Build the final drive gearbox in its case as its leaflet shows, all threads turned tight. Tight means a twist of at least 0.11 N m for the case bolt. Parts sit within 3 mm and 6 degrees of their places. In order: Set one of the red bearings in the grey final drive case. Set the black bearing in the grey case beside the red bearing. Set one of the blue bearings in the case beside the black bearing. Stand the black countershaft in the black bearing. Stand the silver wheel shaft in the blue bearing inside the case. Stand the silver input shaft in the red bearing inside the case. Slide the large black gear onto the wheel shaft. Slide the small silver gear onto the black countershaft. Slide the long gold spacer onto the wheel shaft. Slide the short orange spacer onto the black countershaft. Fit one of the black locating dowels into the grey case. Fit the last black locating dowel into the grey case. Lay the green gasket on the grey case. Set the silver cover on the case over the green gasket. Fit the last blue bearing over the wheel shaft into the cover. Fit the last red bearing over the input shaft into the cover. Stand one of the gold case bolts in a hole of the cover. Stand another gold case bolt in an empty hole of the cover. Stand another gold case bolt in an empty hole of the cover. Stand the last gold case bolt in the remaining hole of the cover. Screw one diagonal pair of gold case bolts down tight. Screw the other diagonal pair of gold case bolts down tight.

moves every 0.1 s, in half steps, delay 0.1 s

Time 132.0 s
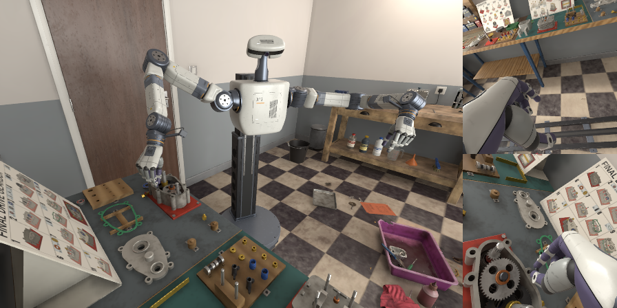C524 R431609423500600500485500401000t515536624i516554625m507545564r490542558l478541552e416510510 L669589471471595509533501594041t515492624i515415626m507456574r490460566l478461560e678560566

hold
R500502500501502503500
R498506499499502504500
R499510497498500503500
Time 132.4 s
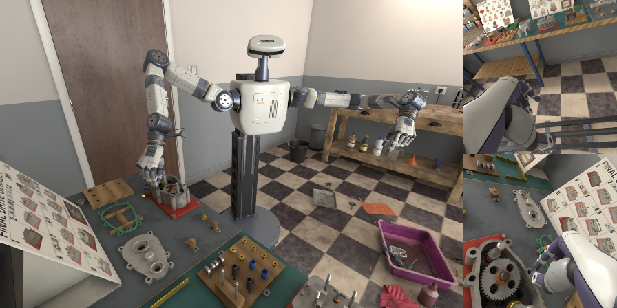C524 R431609423498600500484500401000t515536624i516554625m507545564r490542558l478541552e416511510 L670589471471595509533501594041t515492624i515415626m507456574r490460566l478461560e678560566

R500512500
R502512501
R502514501
R500514500
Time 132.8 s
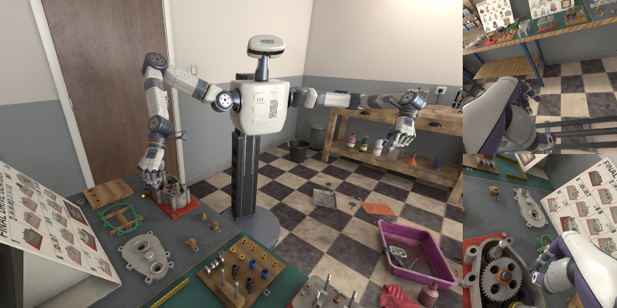C524 R431612423497600499485499401000t515536624i516554625m507545564r490542558l478541552e414514510 L670589471471595510533501594041t515492624i515415626m507456574r490460566l478461560e678560566

R498512499
hold
R500502500
hold
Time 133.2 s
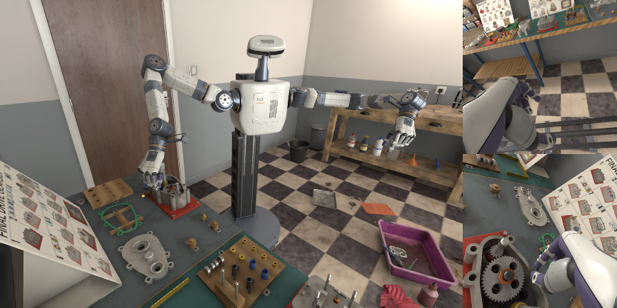C524 R431614423497600499485499401000t515536624i516554625m507545564r490542558l478541552e413516510 L670589471471595510533501594041t515492624i515415626m507456574r490460566l478461560e678560566

hold
Rt500503499i500497499
Rt500501500i500499500
Rt500498500i500502500
Rt500496500i500504500
hold
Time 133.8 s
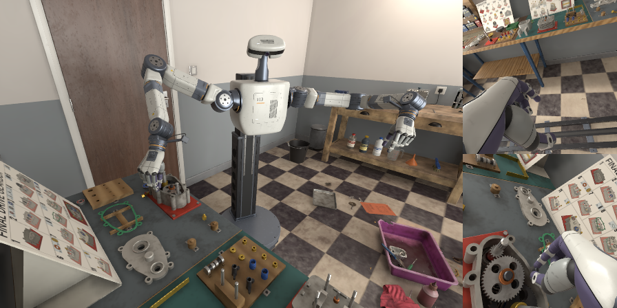C524 R431614423497600499485499401000t515535624i516556626m507545564r490542558l478541552e413516510 L670589471471595510533501594041t515492624i515415626m507456574r490460566l478461560e678560566

Rt500498500i499504500m500500501r500500501l500500501
Rt500500501i499503500m500500502r500500503l501498503
Ri499503500m500497505r500499504l500499503
Rm500499504
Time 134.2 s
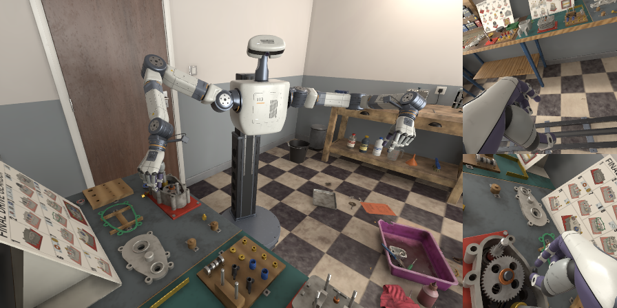C524 R431614423497600499485499401006t515532624i516560625m507545565r490542559l478541553e413516510 L670589471471595510533501594041t515492624i515415626m507456574r490460566l478461560e678560566

Rr500500502l500500502
R500490500m500500502r500500502
R500476500m500500502r500500502l500500502
R498462506500492500500m500500502r500500502
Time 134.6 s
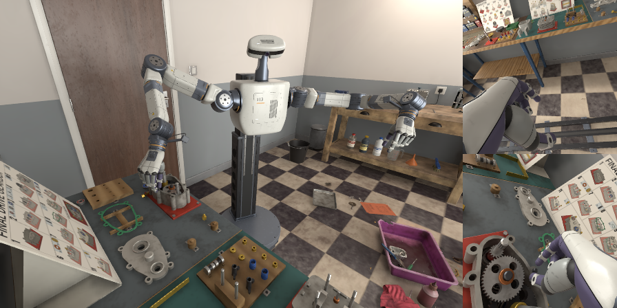C524 R431612423497600499485499401005t515532625i515562625m507543570r490541563l478540557e414514510 L669589471471595510533501594041t515492624i515415626m507456574r490460566l478461560e678560566

R495452514503476499500m500500502r500500502l500500502e548422504
R488452518500470500500m500500502r500500502e541432514
R483468522498472499500m499500502e501488544
R480486530498474499500m499500502r500499501l501499501e465536568
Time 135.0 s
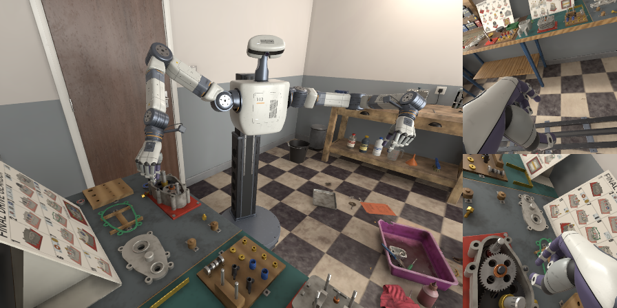C524 R430604425497600500498500400005t515532625i515562625m507543572r490541565l478540559e420503512 L670589471471595509533501594041t515492624i515415626m507456574r490460566l478461560e678559566

R481494535501474498500e458556575
R480496537501472498500e461564575
R478502546503466499500
R474508552502460501500
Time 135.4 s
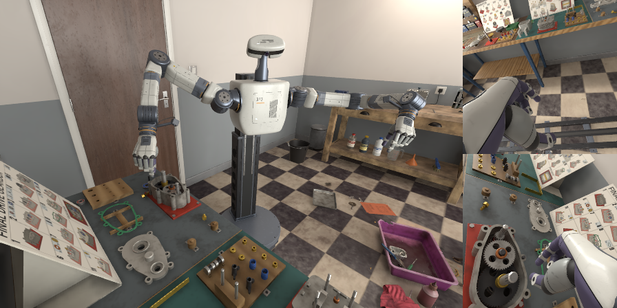C524 R425602432498600499516499401005t515532625i515562625m506543574r490540566l479539560e413513527 L669589471471595509533501594041t515492624i515415626m507456574r490460566l478461560e678559566

R468516561500454500500
R460524572501446498500
R457532577501440498500
R456534579501438498500
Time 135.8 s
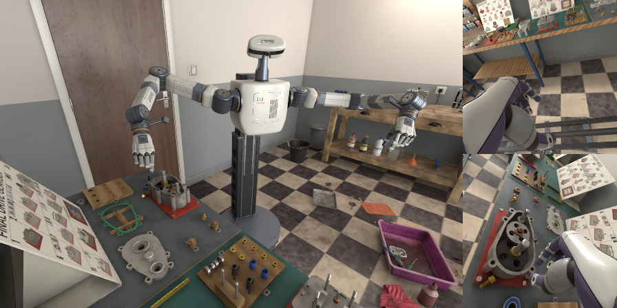C524 R419605445499600499547500412005t515532625i515562625m506543574r490540566l479539560e407531542 L670589471471595509533501594041t515492624i515415626m507456574r490460566l478461560e678559566

R457536577502438501500
R460534569502444501500
R465534558502452501500
R475534541502464501500
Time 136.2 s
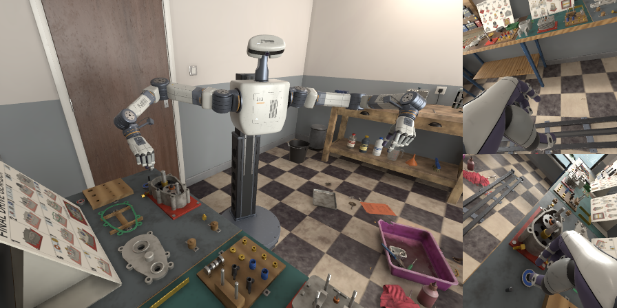C524 R409613462501600499582499442005t515532625i515562625m506543574r490540566l479539560e406544549 L670589471471595509533501594041t515492624i515415626m507456574r490460566l478461560e678559566

R484530523502476501500
R492520512
hold
hold
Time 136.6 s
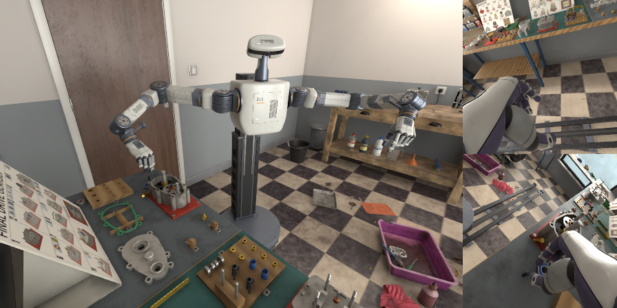C524 R406618466501600500589499455005t515532625i515562625m506543574r490540566l479539560e405546548 L669589471471595510533501594041t515492624i515415626m507456574r490460566l478461560e678559566

hold
hold
R498514499t500499500i500501500
R498526499
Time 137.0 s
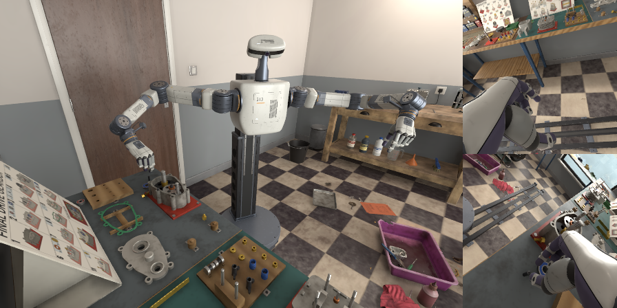C524 R406618467500600500589500455005t515532625i515562625m506543574r490540566l479539560e405546548 L670589471471595510533501594041t515492624i515415626m507456574r490460566l478461560e678559566

R499532497
R498528499
R500522500
R500516500
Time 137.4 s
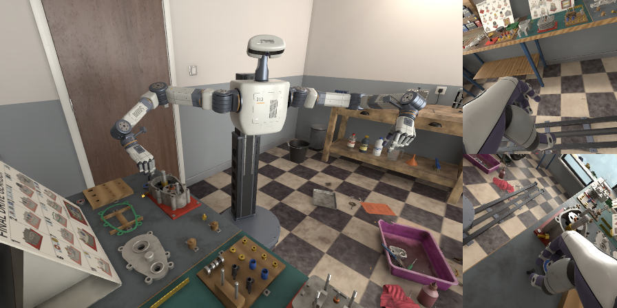C524 R406625466500600500589500455007t515531625i515563625m506543574r490540566l479539560e405548546 L670589471471595510533501594041t515492624i515415626m507456574r490460566l478461560e678559566

R500510500
hold
hold
hold
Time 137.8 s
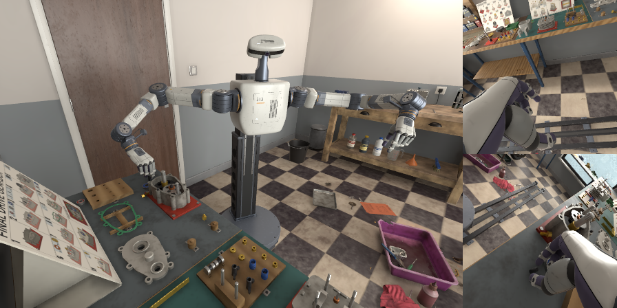C524 R406626466500600500589500455007t515531625i515563625m506543574r490540566l479539560e405549546 L670589471471595510533501594041t515492624i515415626m507456574r490460566l478461560e678559566

Rt500507500i500495500
hold
Rt500507500i500495500
Rt500506499i501494500
Rt500502499i500498499
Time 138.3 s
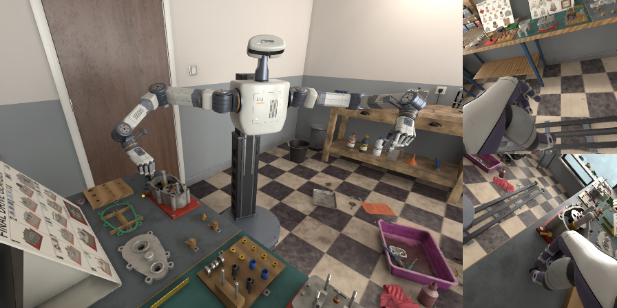C524 R406626466500600500589500455000t515538625i516558626m506543574r490540566l479539560e405549546 L670589471471595510533501594041t515492624i515415626m507456574r490460566l478461560e678559566

Rt501506498i501494498m500500499r500500499l500500499
Rt501508497i501493497m501500497r500500497l500500497
Rt501509497l501500497
R501490498i501493498m500500497r500500497
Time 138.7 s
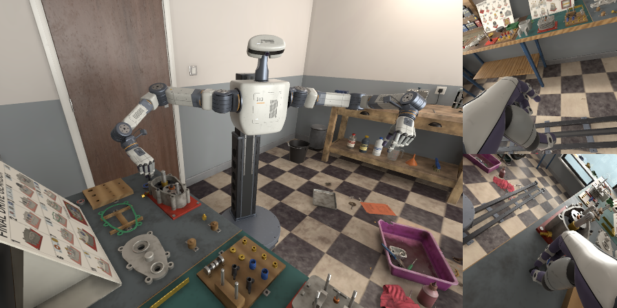C524 R406626466500600500589500455000t515539624i516557625m506543572r490540564l479539558e405549546 L670589471471595510533501594041t515492624i515415626m507456574r490460566l478461560e678559566

R501472498500502500500t501507498m500500497r500500497l501501498
R505450496500510500500m500500497l500500498
R513432492500518500500i501492497m500500497r500500497l500500498
R526422484500522500500m500500497l500500498e511460522
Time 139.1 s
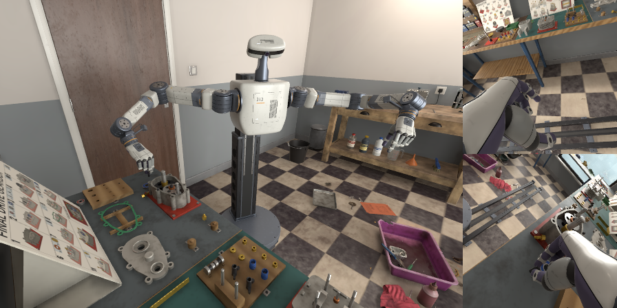C524 R406619466500600500587500450000t515539624i516557626m507544569r490540561l479539555e405547547 L669589471471595510533501594041t515492624i515415626m507456574r490460566l478461560e678559566

R543420469500526500500
R559428456500528500500i501493498m500501497r500501499l500501499
R571444447500530500500
R578460442500530500500
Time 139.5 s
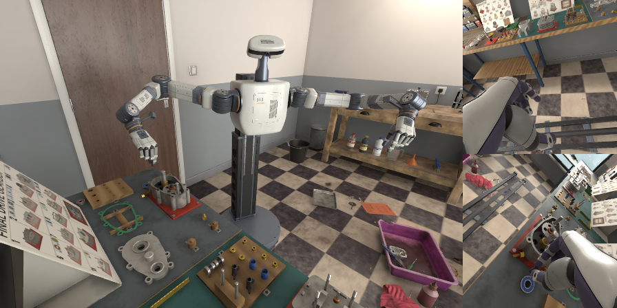C524 R416603459500600500576500435000t515539624i516557625m507544565r491540559l479540553e407539550 L670589471471595510533501594041t515492624i515415626m507456574r490460566l478461560e678560566

R585472439498530499500r499501499l500501499
R586482438498530499500
R587488436500530500500
R585496437500530500500r500501499
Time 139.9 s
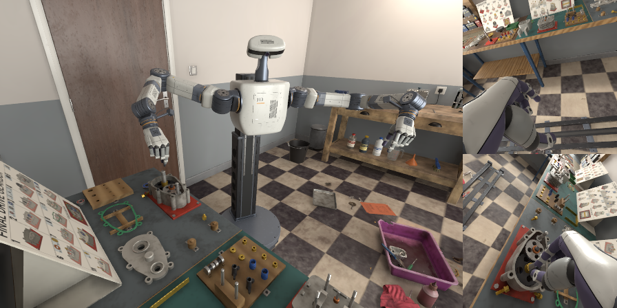C524 R434598446499600500560501420000t515539624i516557626m507545564r490541558l478541552e408530544 L670589471471595510533501594041t515492624i515415626m507456574r490460566l478461560e678560566

R580508441498528499500
R571524449498526499500
R555540462499524497500
R533546477499518497500
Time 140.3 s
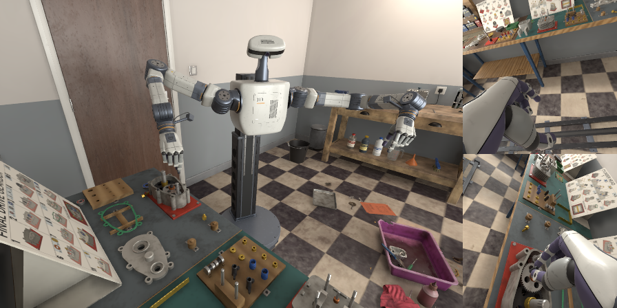C524 R450601435499600500544501410000t515539624i516557626m507545564r490542557l478541552e409520527 L670589471471595510533501594041t515492624i515415626m507456574r490460566l478461560e678560566

R515544489498512499500
R507532497498508499500e505492472
hold
hold
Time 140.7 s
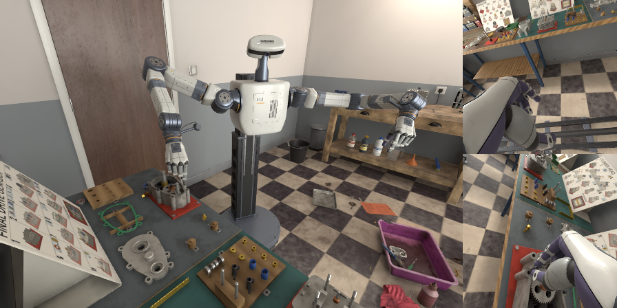C524 R454609433501600500537500407000t515539624i516557626m507545564r490542557l478541552e411518517 L669589471471595510533501594041t515492624i515415626m507456574r490460566l478461560e678560566

R497500501
hold
R496502499497500501500
R494504501492502497500
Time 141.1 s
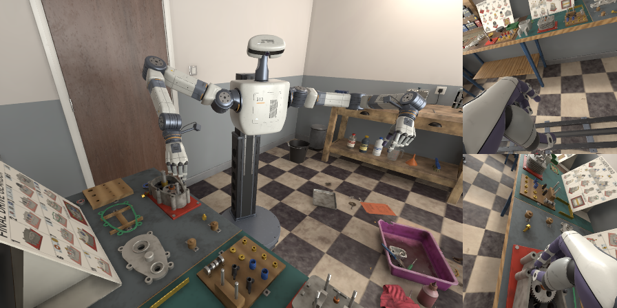C524 R453609433500600500537500407000t515539624i516557626m507545564r490542557l478541552e411517517 L670589471471595510533501594041t515492624i515415626m507456574r490460566l478461560e678559566

R495506504491502496500
R498508503
R499512502
R500516500
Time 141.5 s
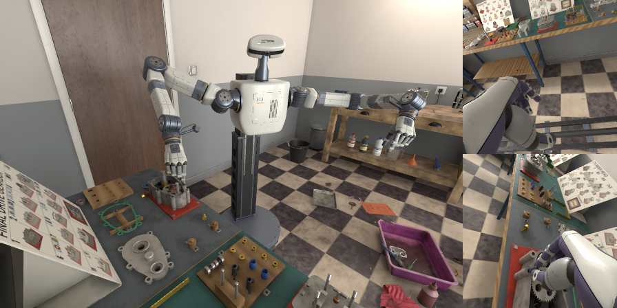C524 R453610433502600495536495407000t515539624i516557626m507545564r490542557l478541552e411517518 L670589471471595509533501594041t515492624i515415626m507456574r490460566l478461560e678559566

R500516500
R500514500
R500508500
hold
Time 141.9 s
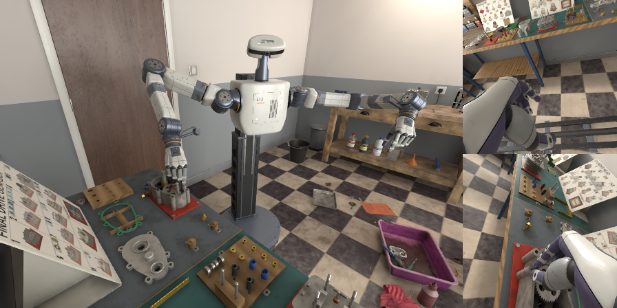C524 R453613433502600495536495407000t515539624i516557626m507545564r490542557l478541552e410520517 L670589471471595510533501594041t515492624i515415626m507456574r490460566l478461560e678559566

hold
Rt501506498i501494498
Rt500502499i500498499
Rt500499500i500501500
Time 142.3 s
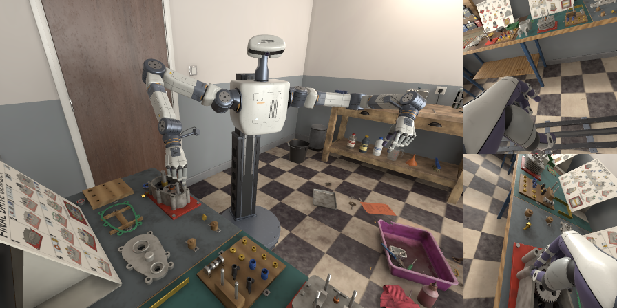C524 R453613433502600495536495407000t515539624i516557626m507545564r490542557l478541552e410520517 L670589471471595510533501594041t515492624i515415626m507456574r490460566l478461560e678559566

Rt500497500i500503500
Rt500495500i499505500
Rt500495500
Ri500502500
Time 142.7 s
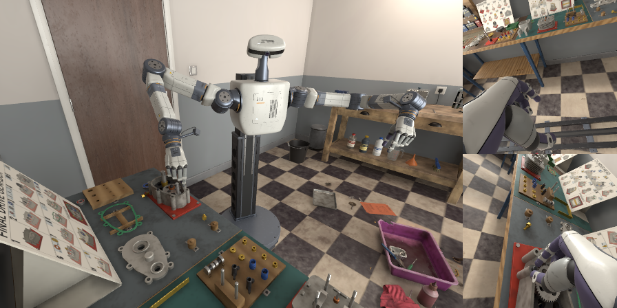C524 R453613433502600495536495407002t515536624i515561626m507545564r490542557l478541552e410520517 L670589471471595510533501594041t515492624i515415626m507456574r490460566l478461560e678559566

Rt500497500
Rt500497501
hold
R500500500
R500492500
R500484500
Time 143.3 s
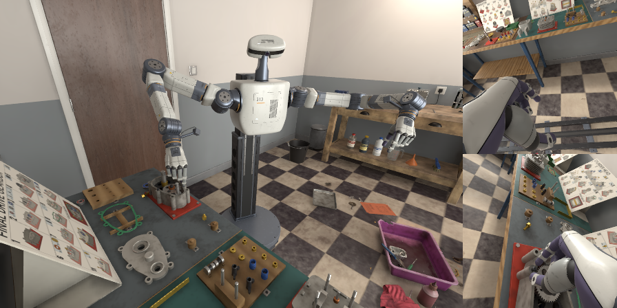C524 R453613433502600495536495407006t515532625i516562626m507545564r490542557l478541552e410520517 L670589471471595510533501594041t515492624i515415626m507456574r490460566l478461560e678559566

R500474500t500499500m500500502r500500502l500500502
R502468501m500501504r500499504l501498503
R500460500t500500499m500499507r500499503l501497503
R500460500m500500504r500497504l500498503
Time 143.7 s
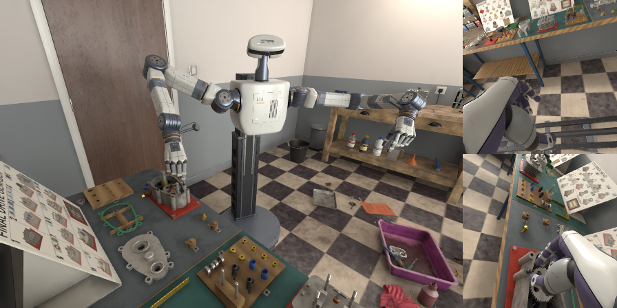C524 R453607433502600495536495407008t515531625i516562626m507545567r490541560l479540554e411516519 L670589471471595510533501594041t515492624i515415626m507456574r490460566l478461560e678559566

R500474500t500501500r500498503l500499503
Rm500500502r500499503
R500500500l501500502
Rr500501501
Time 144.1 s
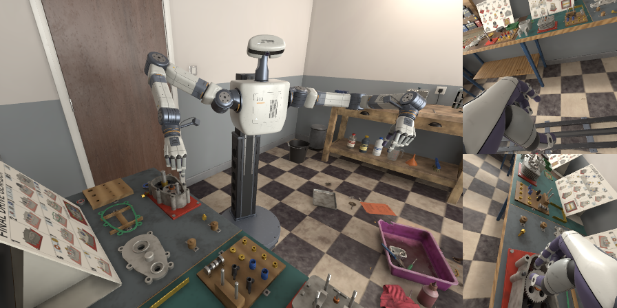C524 R453603433502600495536495407006t515532625i516562626m507544571r490539564l479538558e413513521 L670589471471595509533501594041t515492624i515415626m507456574r490460566l478461560e678559566

Rm499500502r500501501
Rt500495501i499506502
Rt499482502i498520502r500500501
Rt500468501i499534500
Rt501466498i500533497r500500501l500501501
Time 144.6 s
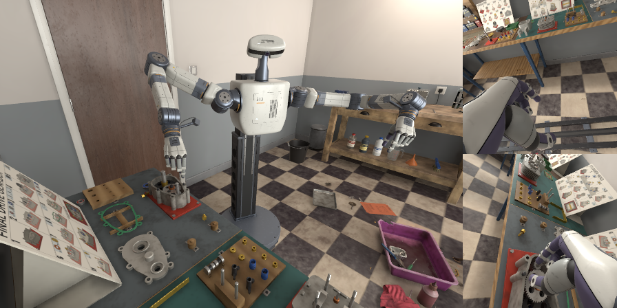C524 R453603433502600495536495407016t515526626i515570627m506544574r490540565l479538559e413513521 L670589471471595510533501594041t515492624i515415626m507456574r490460566l478461560e678559566

Rt501472496i501524496
hold
hold
hold
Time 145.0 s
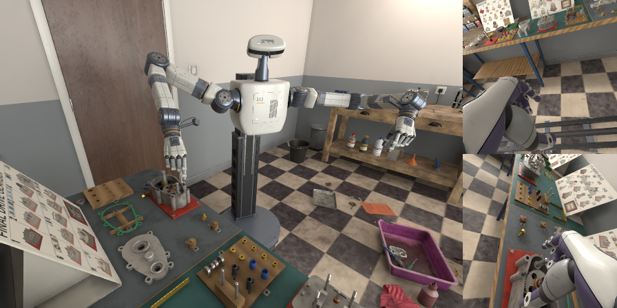C524 R453603433502600495536495407070t515490624i515604624m506544574r490540566l479539560e413513521 L670589471471595510533501594041t515492624i515415626m507456574r490460566l478461560e678559566

hold
hold
R486502488500516500500t500507502i500488502
R474504477502534501500t500512502i500484500
R464508468503548499500t500514501i500485497
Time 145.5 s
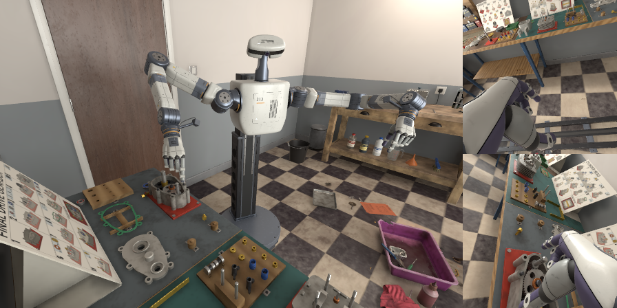C524 R451603432502600495529495404065t515491624i515598625m506544574r490540566l479539560e413512520 L670589471471595509533501594041t515492624i515415626m507456574r490460566l478461560e678559566

R457508461502556501500t500511498i500488488
R450508456500564500500t500508494i501488484
R448508455500568500500t500510487i501490487
R448510455502568501500t500511484i501490493
